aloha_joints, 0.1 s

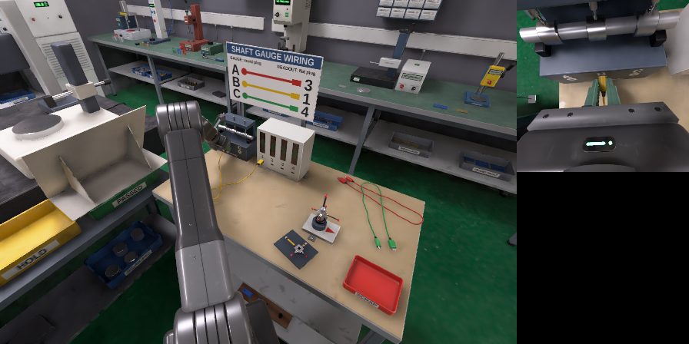R joints 2 69 49 -42 43 76, 843 -180 55, 38 -48 -79, -78 -62 0, 12. Torso joints 479. Base. Camera -85 -27 681, 73 -24 -64, -31 -95 0
[0.036, 1.204, 0.859, -0.736, 0.759, 1.334, 0.11, 0.479, 0.000, 0.000, 0.000]

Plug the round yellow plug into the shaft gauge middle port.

[0.036, 1.207, 0.853, -0.734, 0.768, 1.337, 0.30, 0.479, 0.000, 0.000, 0.001]
